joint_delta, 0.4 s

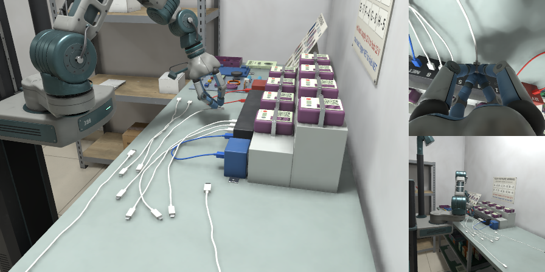R joints 34 -102 30 106 25 30 -12, 478 252 878, 41 2 -91, 40 90 19, 8, tips 0 -17 158, 16 0 158, 0 11 158, -9 0 158. Torso joints 575. Base. Camera 743 -795 1276, -26 86 -44, 96 28 -1

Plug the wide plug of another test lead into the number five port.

R481641474388424679495492t500508496i488500494m500489494r512500494 B500500500
